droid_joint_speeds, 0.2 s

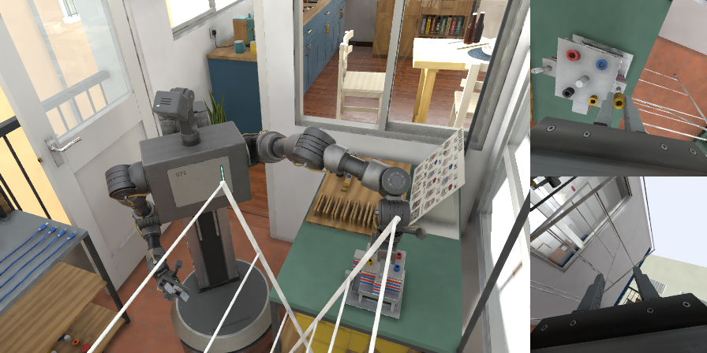R joints -33 -4 0 108 -21 47 116, 344 -174 785, 81 19 55, -31 -67 68, 50. L joints 121 4 133 61 65 48 80, 633 425 981, 0 0 -100, 81 -59 0, 18. Torso joints 624. Base. Camera 1220 -90 1862, -77 23 -59, 33 94 -6

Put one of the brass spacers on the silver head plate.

[0.00, 0.00, 0.00, 0.00, 0.00, 0.00, 0.00, 0.54, -0.03, 0.00, -0.01, 0.01, -0.01, -0.04, -0.02, 1.00, 0.000, 0.000, 0.000, 0.00]
